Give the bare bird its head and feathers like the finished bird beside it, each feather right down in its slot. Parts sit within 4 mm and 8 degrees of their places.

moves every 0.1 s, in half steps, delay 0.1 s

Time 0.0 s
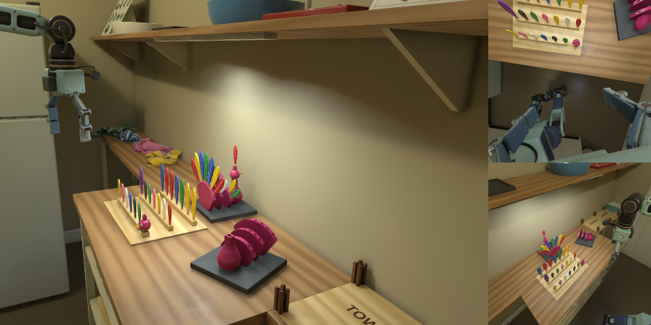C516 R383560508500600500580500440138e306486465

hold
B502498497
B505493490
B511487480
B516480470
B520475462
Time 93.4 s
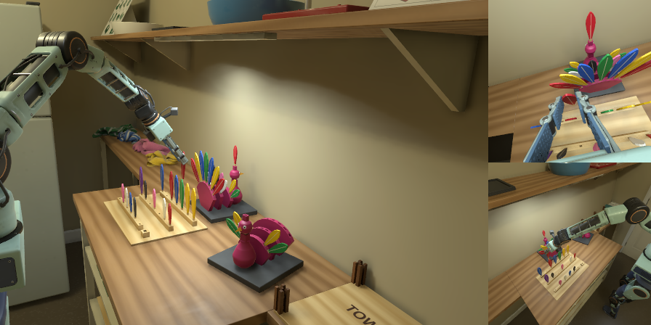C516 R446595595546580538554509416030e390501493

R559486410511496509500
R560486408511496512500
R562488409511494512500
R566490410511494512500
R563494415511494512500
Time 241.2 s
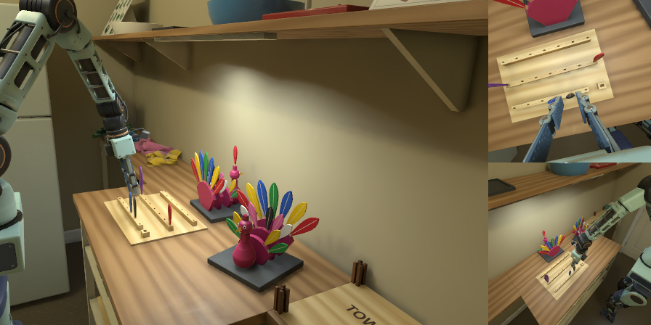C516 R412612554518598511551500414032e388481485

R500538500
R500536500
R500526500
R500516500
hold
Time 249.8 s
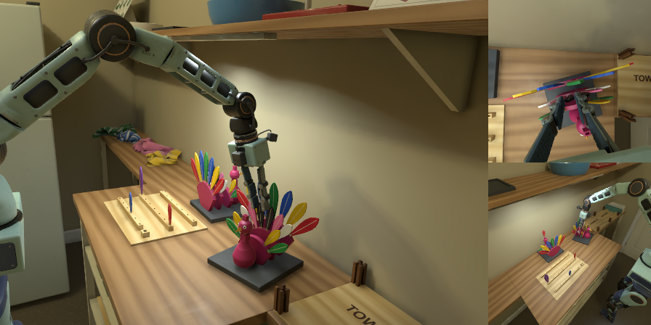C516 R514600503524597505571487431026e431494456

R482472512
R458470525500502500500
R440476533499514502500
R434492536502528504500
R438504536504536505500
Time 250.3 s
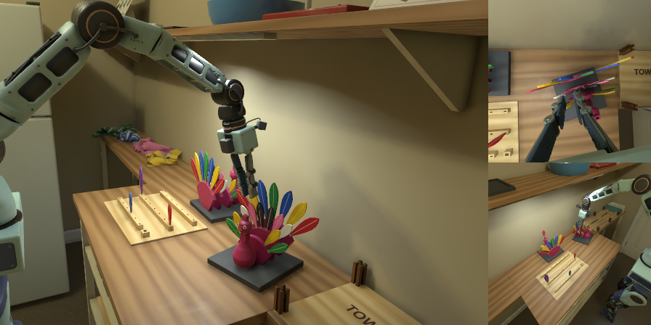C516 R505594508524597504566487426020e425489459

R444508530503538507500
R451506528503538507500
R454504527504538505500
R456504524502536504500
R457504522502536504500
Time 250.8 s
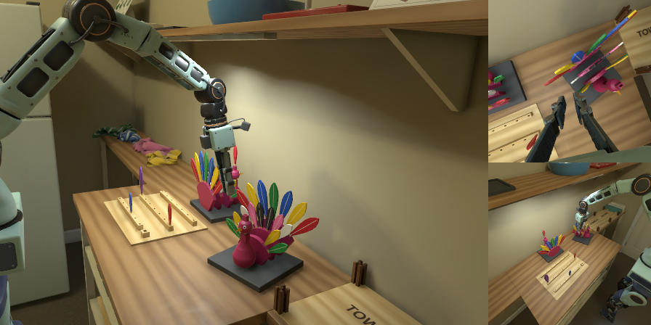C516 R491595517520598500536493407020e417486466

R460504524504538505500
R461504523504538505500
R461504523503538507500
R461504523503538507500
R461504523504538505500
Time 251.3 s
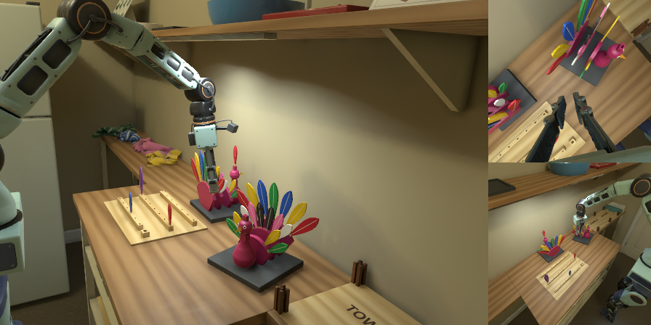C516 R480596523515599497501497400020e412485472

R461504520504538505500
R460504521504538505500
R460504524504538505500
R460504521502538504500
R457504522502538504500
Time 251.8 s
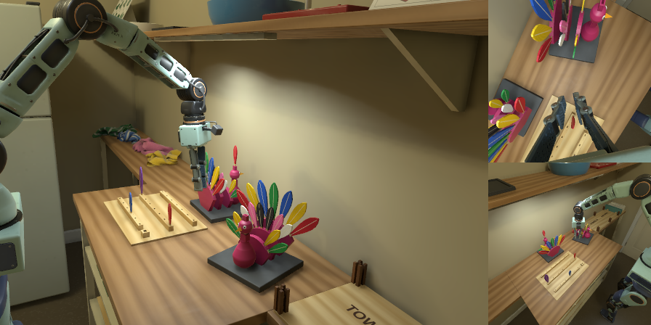C516 R469597529510599496466500406020e408485477

R456504524504536505500
R455504525504536505500
R452506526504538505500
R448510528504538505500
R452522526504538505500
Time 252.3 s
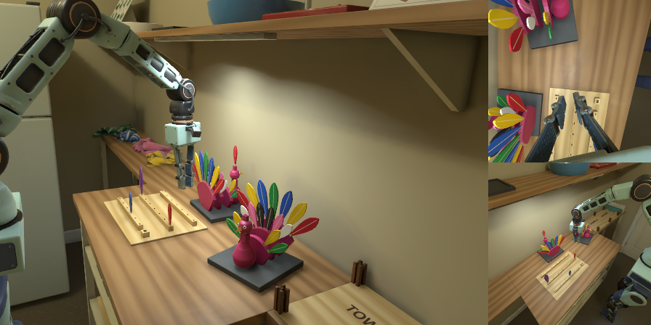C516 R457599536504600497435501424020e403485481

R459538523504538505500
R464546519502534504500
R470542516502528504500
R475534512502518504500
R483526508
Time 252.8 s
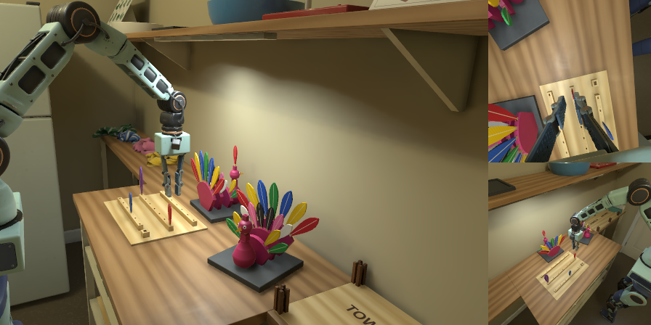C516 R447609542500600500415500448020e400488487

R488518507
R491510506
R495504504
hold
R500500500
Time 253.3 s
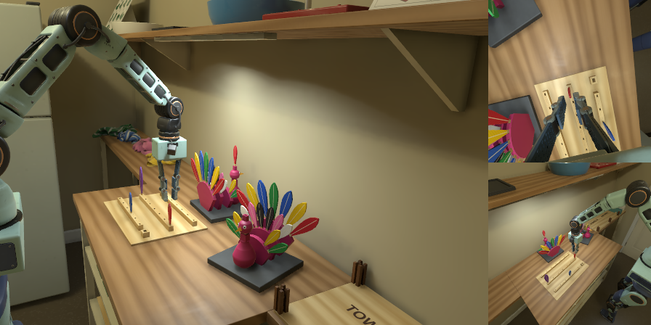C516 R444612544499600500414499448020e400489489

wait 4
R501518498501502498500
R501538496501502496500
R499548497
R500546500e517520511
R501534498e517516506
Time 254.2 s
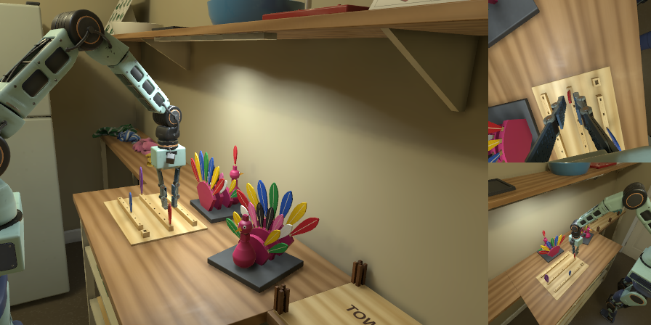C516 R444620543501600500414501449020e401492491

R501520498e508510505
R500510500e502504504
Re501502503
R500500500
R500498500500500500480
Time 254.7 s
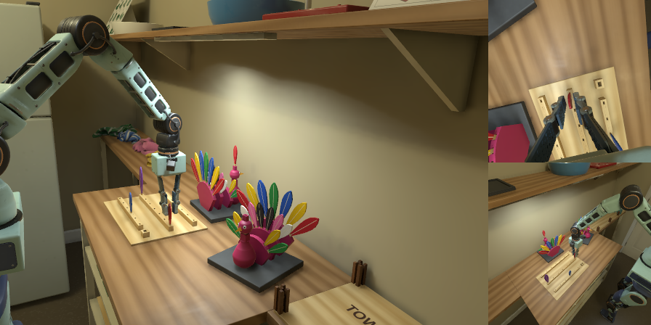C516 R444624543501600500414501449020e403494492

hold
R500500500
hold
hold
hold
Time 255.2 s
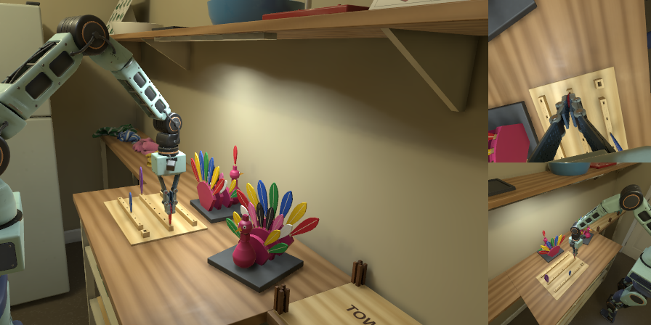C516 R444624543501600500414501449003e403494492

hold
R500492500
R500482500
R500468500
R504460498
R523450479
R547446457500498500500
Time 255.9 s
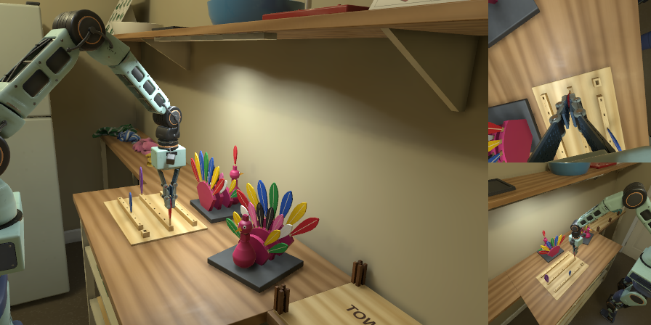C516 R445617542501600500414501449003e401489488

R563446441501496503500
R569450435499492502500
R572454434500490500500
R574456434498490499500
R573456436497490501500
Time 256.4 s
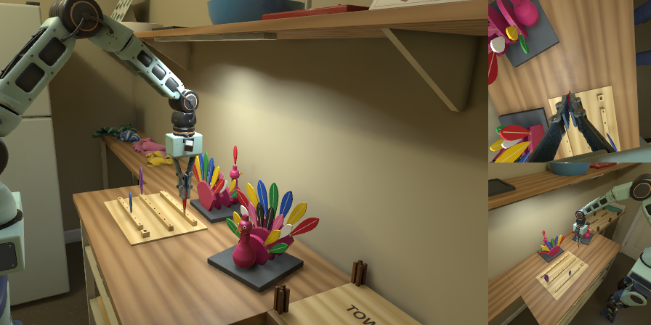C516 R460604527501600501417501445003e406484478

R574456434497488501500
R572458434500488500500
R573458433500488500500
R575458432500488500500
R574462434498488499500
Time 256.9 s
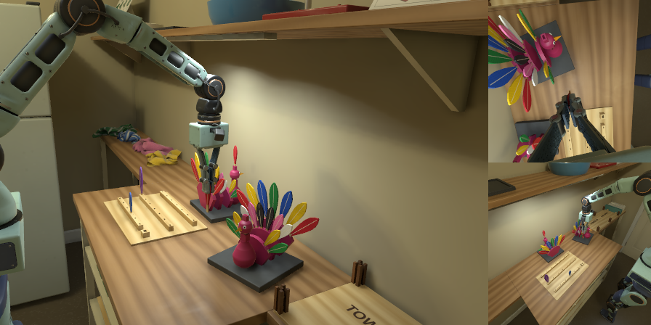C516 R480592509500600500423500436003e412483468

R574462431498490499500
R573464433500490500500
R562472445500492500500
R550480456
R533488471498498499500
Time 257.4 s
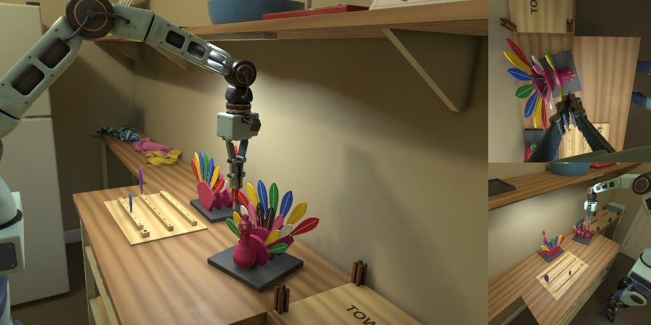C516 R500581490500600500430500429003e422487460

R520494480
R513498487
R507500493
hold
hold
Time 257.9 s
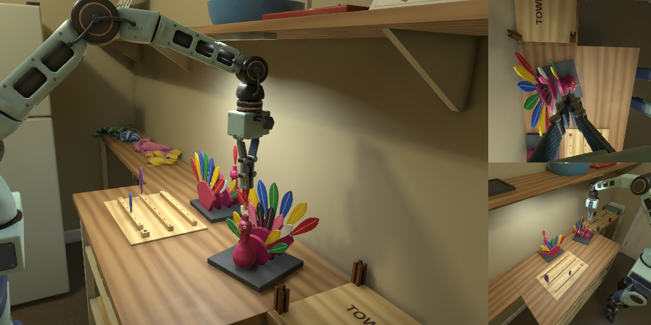C516 R505580485500600499431500428003e424488459

hold
R500500500
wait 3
R500502500501500498500
R501504498503500499500
R502506497503500499500
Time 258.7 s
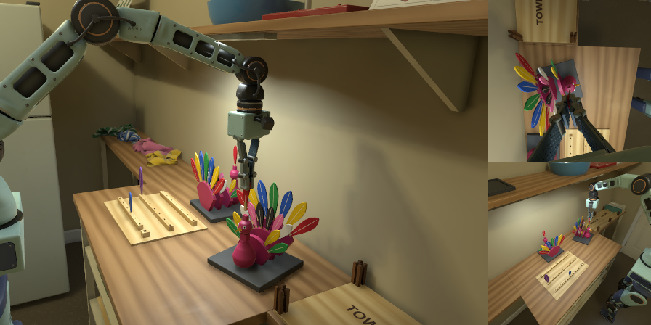C516 R505580485501600499431500428003e423488459

R501510498
R500512500
R499510502
R500510500
R500510500
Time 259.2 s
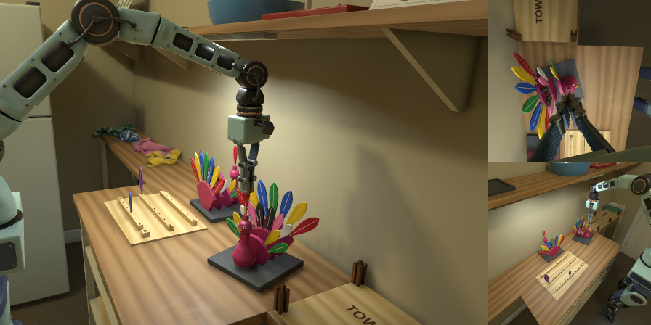C516 R505583485501600500430501428003e424488459

R500510500
R500510500
R500512500
R500512500
R500510500
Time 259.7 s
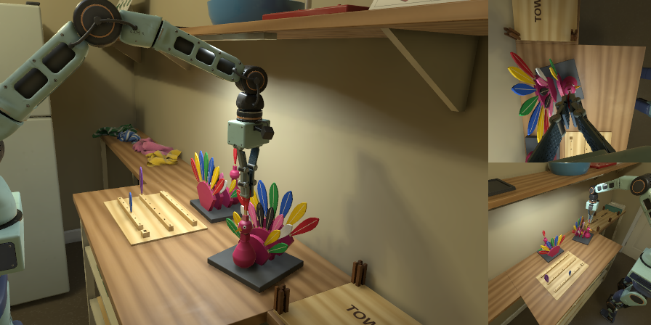C516 R505586485501600500430501428003e424489459

R500508500
R500508500
hold
R500500500
hold
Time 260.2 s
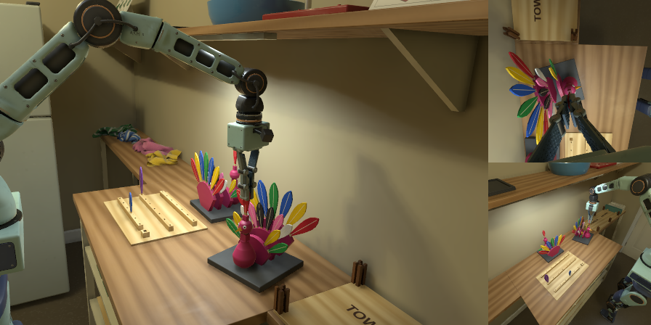C516 R505587485501600500430501428003e425489459

hold
hold
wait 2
R500500500500500500514
hold
hold
